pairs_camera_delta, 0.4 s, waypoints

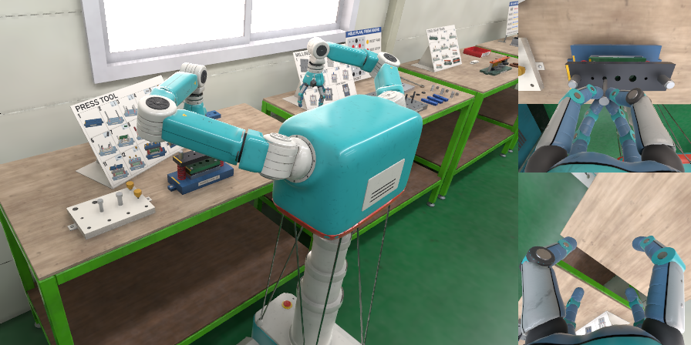R 208 -285 1600, -6 85 53, -59 -46 67, 94, tips 0 -53 123, 53 0 123, 0 54 123, -54 0 123. L -219 -122 1343, -7 84 53, 7 -53 85, 8, tips 0 11 123, 12 0 124, 0 -11 124, -10 0 123. Base. Camera 801, 7 -85 -53

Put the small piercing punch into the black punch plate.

R: position x=+0 y=+0 z=+0 grip=-1 thumb thumb_x=+0 thumb_y=+0 thumb_z=+0 index index_x=+0 index_y=+0 index_z=+0 middle middle_x=+0 middle_y=+0 middle_z=+0 ring ring_x=+0 ring_y=+0 ring_z=+0 | L: position x=-1 y=+2 z=+2 rotation rx=-0.6 ry=-0.1 rz=+1.1 grip=-8 thumb thumb_x=+1 thumb_y=-12 thumb_z=-6 index index_x=-20 index_y=+1 index_z=-12 middle middle_x=+3 middle_y=+17 middle_z=-10 ring ring_x=+14 ring_y=+1 ring_z=-8 | base forward=+0 left=+0 turn_left=+0.0
